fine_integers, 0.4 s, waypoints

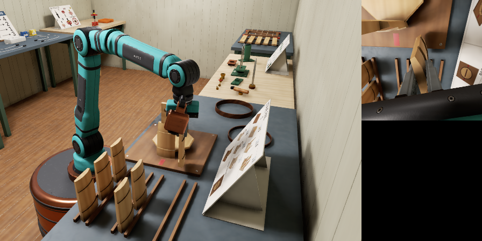R 726 -207 973, 0 0 -100, 93 37 -1, 16. Base. Camera 1103 -1052 1489, -37 81 -45, 91 42 2
72565,-20684,97297,-17585,-26025,98,1592,0,0,0

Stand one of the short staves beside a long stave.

76035,-6536,96969,-13332,-28425,-47,9,0,-13,2
